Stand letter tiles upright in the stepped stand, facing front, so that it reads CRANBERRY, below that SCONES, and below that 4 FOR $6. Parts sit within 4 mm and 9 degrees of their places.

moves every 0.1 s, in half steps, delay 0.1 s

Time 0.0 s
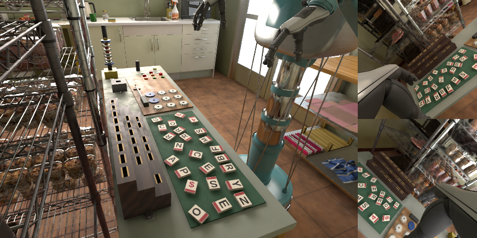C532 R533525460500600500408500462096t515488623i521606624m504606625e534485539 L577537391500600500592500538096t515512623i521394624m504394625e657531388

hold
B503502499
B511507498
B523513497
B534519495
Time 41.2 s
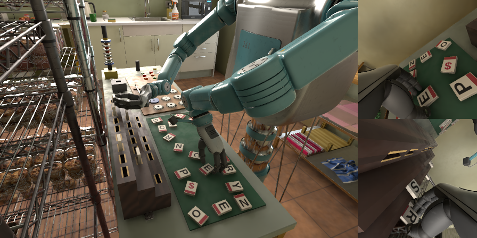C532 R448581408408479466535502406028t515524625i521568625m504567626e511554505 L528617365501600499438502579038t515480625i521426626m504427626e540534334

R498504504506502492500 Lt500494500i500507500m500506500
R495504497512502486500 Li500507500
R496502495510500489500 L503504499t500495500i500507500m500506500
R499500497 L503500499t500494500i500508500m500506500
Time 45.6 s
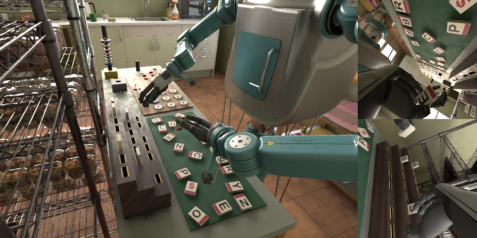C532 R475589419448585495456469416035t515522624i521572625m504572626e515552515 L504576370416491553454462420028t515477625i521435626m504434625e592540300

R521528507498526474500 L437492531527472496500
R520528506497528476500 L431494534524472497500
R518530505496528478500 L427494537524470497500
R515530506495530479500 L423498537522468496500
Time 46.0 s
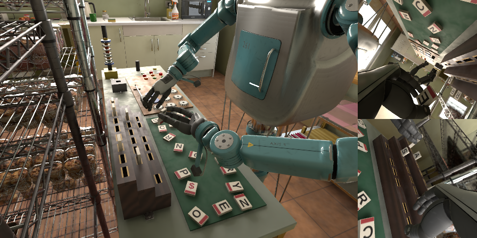C532 R480595421464593502436477427035t515522624i521572625m504572626e518557511 L489574376407484533470480407028t515477625i521435626m504434625e587552309

R516532504495530479500 L422500538518466496500
R514530503496530482500 L422502538515466497500
R512530504496530482500 L424504538514464498500
R511530505494530481500 L429506533512464499500
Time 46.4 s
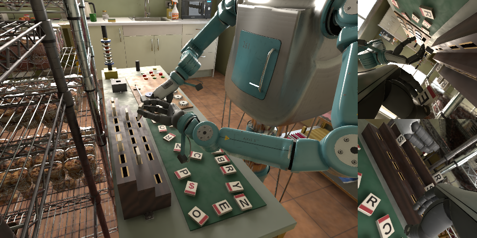C532 R484602422479598505418485444035t515522624i521572625m504572626e522563506 L472574382402484507494494400028t515477625i521435626m504434625e580566326

R509528505493532483500e514516482 L433508529511462501500
R507528504492532485500 L442510522508462502500
R504526502492530485500 L452514515505462503500
R502522501493526487500 L466512509504468502500
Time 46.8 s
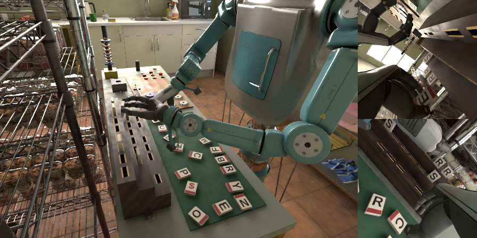C532 R486608423493600502406494465035t515522624i521572625m504572626e525566502 L459576387404484479521502402028t515477625i521435626m504434625e578575353

R500516500496520491500 L478510507503476504500
R498508499497510496500 L490504502501486503500
R500504500 L497502501
hold
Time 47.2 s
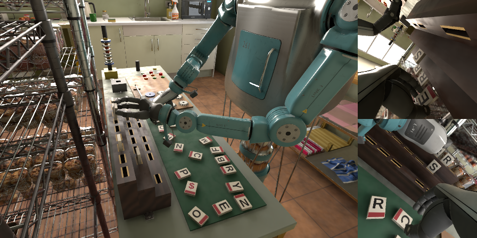C532 R486611423498600500403498477035t515522624i521572625m504572626e526568501 L455578387408483465535504406028t515477625i521435626m504434625e577576365

hold
R500514500 L500510500500502504500
R498528499 L500518500500502509500e493498501
R499530497 L500516500498500508500e494498499
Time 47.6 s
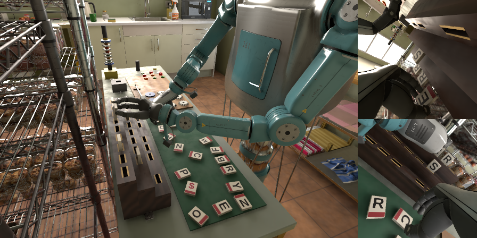C532 R486614423498600500403498477035t515522624i521572625m504572626e527568500 L455580387408480466534505406028t515477625i521435626m504434625e577576365

R498524499 L500510500
R500518500 L505506498
R500512500t500503500i500497500m501496500 L506504497501500498500
Rt500505500i500495500m501494500 L501504498501500489500
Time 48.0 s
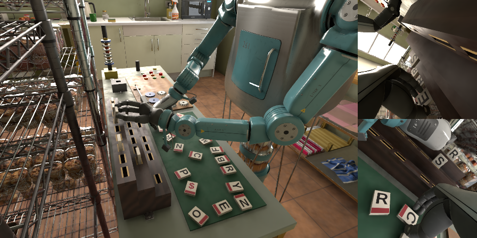C532 R486617422498600500403498476035t515522624i521572625m504572626e528569500 L456581387409478466534505406028t515477625i521435626m504434625e577576365

Rm500494500 L496504500498500481500
R500504500t500505500i500495500m500494500 L496504500498500486500
R502500501t500501500i500499500m500499499
R502484501t501505499i500498500m500498499 L498500499
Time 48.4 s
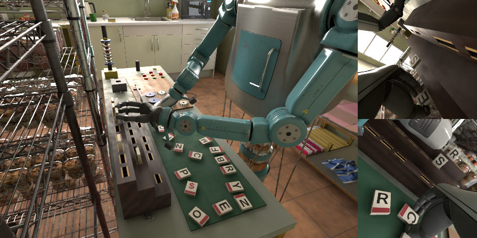C532 R486617422499600500403499477028t515524625i521568626m504567626e528569500 L455582387407487466535501406028t515477625i521434626m504434625e577576363

R500470500i500498499
R498474499t501507499i500497499m500497499
Rt500506499
Lt499494499
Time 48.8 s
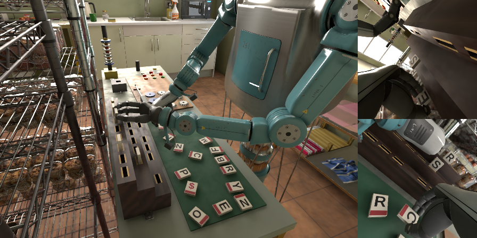C532 R486613422498600500403498476028t515524625i521568625m504567626e527568500 L455582387407487466535501406028t515477625i521434626m504434625e577576363

hold
R500498500
R502490501502496505500 L497500501500498496500
R502482501503490513500 L496502500500498491500t499495499i500503499
R504476500504484518500 L496504500499500493500t500498500i500501500
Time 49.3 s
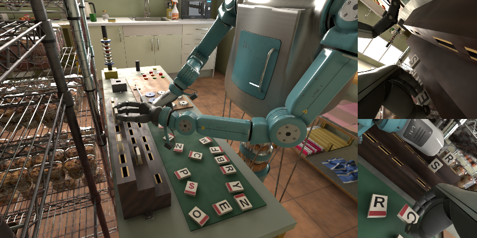C532 R486612422495600501403496474028t515524625i521568625m504567626e527568501 L455582387407489465535501406028t515477624i521434626m504434625e577576363

R506474501505480521500e491488518 Lt501501500i500499500m500499500
R506472501504480522500 L500504500t501502500i500499500
R505474503506480523500 L503502499501500498500t500502500i500498500m500498500
R507476504506480523500 L508496502t500502500i500497500m500497500
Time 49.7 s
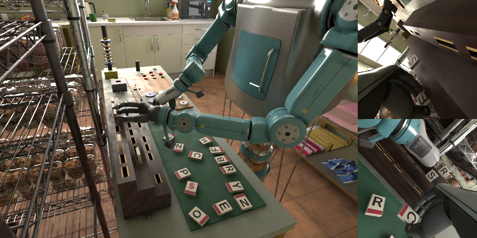C532 R487606423480598502410482461028t515524625i521568625m504567626e526566505 L454583387407491465535500406031t515479625i521433626m504433625e577576362

R506478505506482523500 L516488504t500502500m500497500
R507480504506482523500 L525478508t500499500i500496500m500497500
R508482502505482525500 L531472509498500499500t500499500i500496500m500497500
R509484500507482526500 L530476507497506489500t500500499m500497500
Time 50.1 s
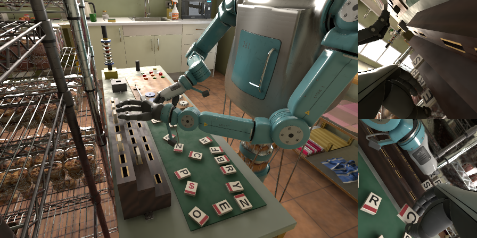C532 R487601423462593503420469448028t515524625i521568625m504567626e527564510 L458580388407491465535500406036t515480625i521429626m504429625e581577362

R507484499507482526500 L524482501495512479500t500501500
R505486496507482526500t499505499 L522488493494514472500e487480412
R504488493508484524500 L524494488491516469500e481470407
R504488488508484524500 L529496483491518469500t500499500
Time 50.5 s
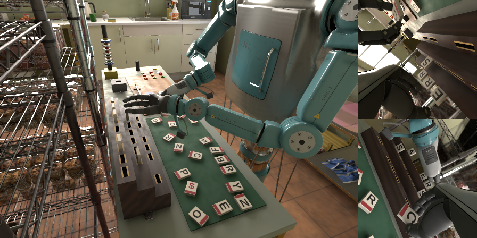C532 R488597423443582501437457435028t515524625i521568625m504567626e527563512 L465577388404508474525489404039t515481625i522427626m504427625e580574345

R504488484507484526500 L532498478491516469500t500499500
R502488479509484527500 L533502472492516467500
R502488474509486527500e492504485 L534504468492516467500
R500490469509486527500e489504478 L538508461492516467500
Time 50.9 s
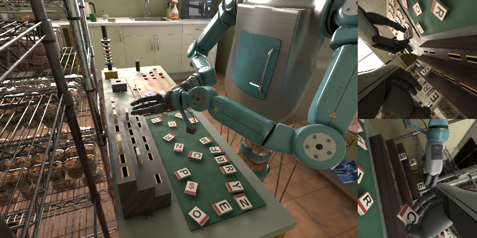C532 R488594418428569498454451426028t514524625i521567625m504567626e527564510 L472578383406530485509479403038t515480625i522427626m504427625e576563325

R499490463509486527500 L538510457492516467500
R498488456510486525500 L538512452492516467500
R498488452511488526500 L539512450492516467500
R495490448511488526500 L541516447492516467500
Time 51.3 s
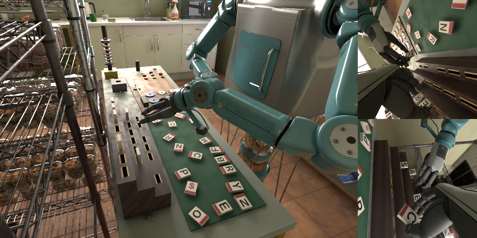C532 R487591409416554495472449419028t514524625i521567625m504567626e525565504 L481581373414551493492473404038t515480625i522427626m504427625e575549311

R494492445511488526500 L541518442494516468500
R493492440511486526500 L541522438494514468500
R492490437511488526500e481502450 L542522436494514468500
R490490436514488525500e478498446 L543524434492516467500
